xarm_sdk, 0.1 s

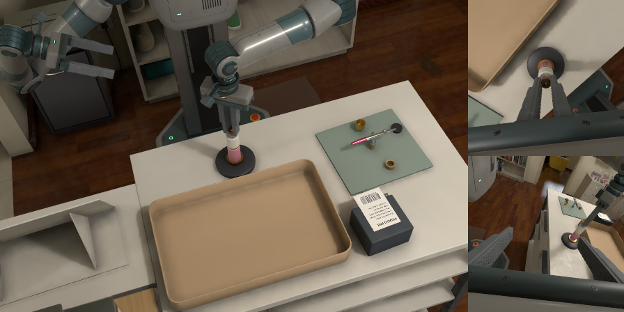R 347 -301 1155, 13 89 -44, 97 -4 22, 128. L 597 -17 1040, 0 -1 -100, -59 -81 1, 18. Base. Camera 1557 -156 2189, -60 9 -80, 24 97 -8
right.set_servo_cartesian([347.2, -300.9, 1154.9, 152.8, -60.6, 112.0])
right.set_gripper_position(850)
left.set_servo_cartesian([597.5, -17.1, 1040.0, 179.6, 0.0, -36.2])
left.set_gripper_position(117)
base.move(0.0, 0.0, 0.0)

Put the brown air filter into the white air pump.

right.set_servo_cartesian([347.2, -301.0, 1155.0, 152.8, -60.6, 112.0])
left.set_servo_cartesian([597.5, -17.2, 1033.0, 179.6, -0.1, -36.2])
left.set_gripper_position(0)
base.move(0.1, 0.0, 0.0)
